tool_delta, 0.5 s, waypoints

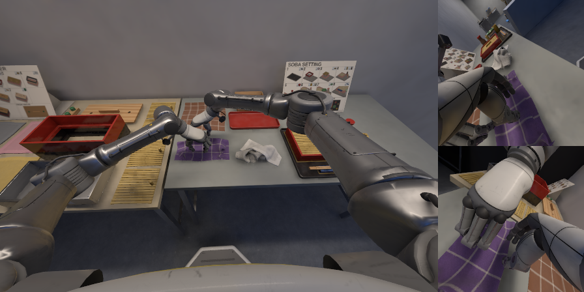R -92 578 544, 0 100 -5, -100 0 -5, 40, tips 14 23 134, 25 79 136, 6 79 135, -11 79 131. L -98 582 460, -1 100 8, -100 0 -5, 39, tips 14 -23 134, 25 -79 135, 7 -78 135, -11 -79 131. Base. Head -3 50. Camera 1452, 0 77 64, 100 0 0

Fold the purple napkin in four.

R500508518500499500500t500500500i500500499m500500500r500500500 L501498515500500500501t500500500i500500500m500500500r500500500 B500501500 E500500
